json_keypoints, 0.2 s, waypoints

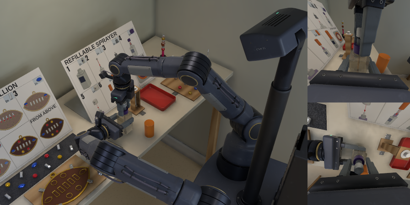R 547 -114 122, -1 0 -100, 6 -100 0, 44. L 546 -121 70, -22 -96 -14, -97 22 0, 49. Base. Camera -91 856 1214, 34 -66 -67, -89 -46 0
{"right": {"points": [548.4, -114.7, 241.8, 545.3, -82.5, 121.9, 549.0, -146.4, 121.8]}, "left": {"points": [573.0, -5.3, 87.5, 512.8, -113.4, 70.4, 580.2, -128.8, 70.5]}, "base": [0.0, 0.0, 0.000]}

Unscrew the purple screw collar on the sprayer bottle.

{"right": {"points": [548.6, -114.3, 240.2, 545.8, -82.1, 120.3, 548.8, -146.1, 120.1]}, "left": {"points": [573.0, -5.5, 87.2, 517.4, -114.7, 70.3, 575.6, -128.0, 70.3]}, "base": [0.2, 0.0, 0.000]}
